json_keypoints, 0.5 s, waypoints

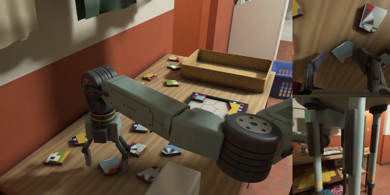R 780 -14 25, 0 0 -100, -99 15 0, 90. Base. Camera 703 616 560, -4 -88 -47, -100 5 0
{"arm": {"points": [780.8, -13.7, 145.4, 834.8, -22.6, 25.2, 726.0, -5.8, 25.6]}, "base": [0.0, 0.0, 0.000]}

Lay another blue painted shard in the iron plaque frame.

{"arm": {"points": [779.3, -15.5, 145.5, 833.6, -24.7, 25.5, 724.8, -7.5, 25.6]}}
